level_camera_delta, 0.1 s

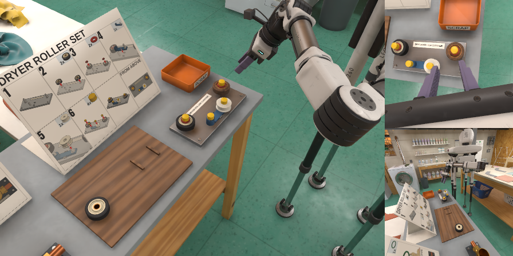R 152 617 814, -50 85 13, 32 4 95, 37. Base. Camera 763, 0 74 67, 100 -1 0

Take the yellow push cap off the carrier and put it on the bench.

R477527521509507513500 B500500500
